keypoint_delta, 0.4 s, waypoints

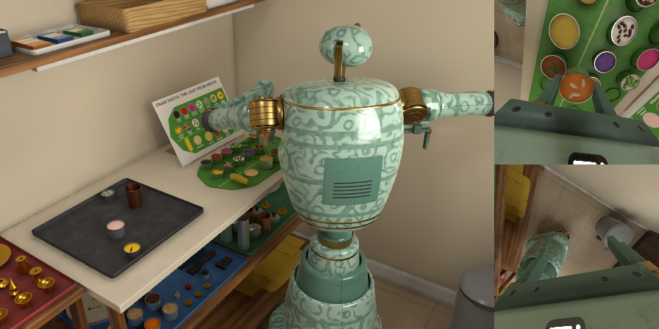R 647 902 1790, 0 100 0, 100 0 8, 110. L 54 886 1894, 0 100 -1, -88 0 48, 56. Base. Camera 994, -1 47 88, 100 3 0

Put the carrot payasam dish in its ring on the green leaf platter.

R500500500500500500500500500 L634507589509500498492500507
